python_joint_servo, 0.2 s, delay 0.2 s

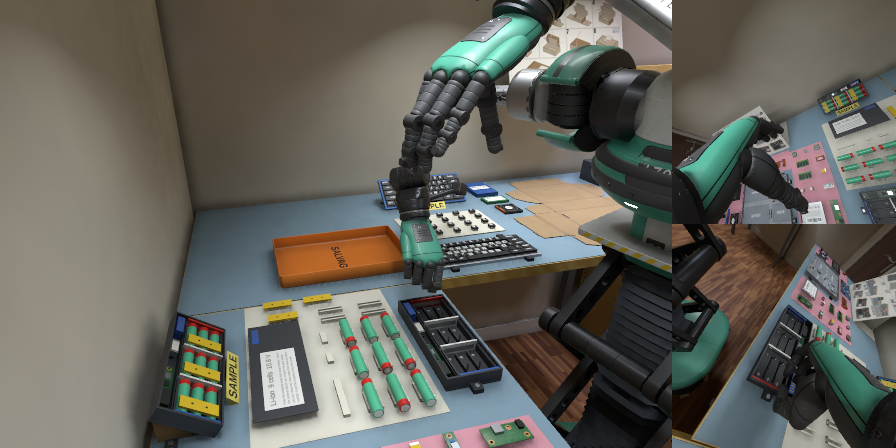R joints 88 82 -106 122 97 -46 -42, 360 -239 57, -4 -11 -99, 29 95 -12, 4, tips 17 33 106, 18 61 108, 6 44 73, -10 41 63, -22 39 57. L joints 97 13 -56 91 53 -110 60, 518 -10 409, 0 0 -100, -100 0 0, 96, tips 15 12 123, 21 -106 124, 4 -106 125, -13 -107 122, -28 -104 102. Torso joints 262. Base. Camera 833 347 531, -39 -82 -41, -90 44 -3
right.servo_j([1.537, 1.433, -1.855, 2.128, 1.693, -0.799, -0.740])
right.gripper.move(0.004)
right.move_thumb(0.017, 0.033, 0.106)
right.move_index(0.018, 0.061, 0.108)
right.move_middle(0.006, 0.044, 0.073)
right.move_ring(-0.010, 0.041, 0.063)
right.move_little(-0.022, 0.039, 0.057)
left.servo_j([1.687, 0.234, -0.976, 1.588, 0.916, -1.925, 1.042])
left.gripper.move(0.096)
left.move_thumb(0.015, 0.012, 0.123)
left.move_index(0.021, -0.106, 0.124)
left.move_middle(0.004, -0.106, 0.125)
left.move_ring(-0.013, -0.107, 0.122)
left.move_little(-0.028, -0.104, 0.102)
torso.move(0.262)
base.move(0.000, 0.000, 0.000)

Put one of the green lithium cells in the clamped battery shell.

right.servo_j([1.523, 1.469, -1.848, 2.126, 1.772, -0.756, -0.836])
right.move_middle(0.006, 0.044, 0.074)
right.move_ring(-0.010, 0.041, 0.066)
right.move_little(-0.021, 0.040, 0.059)
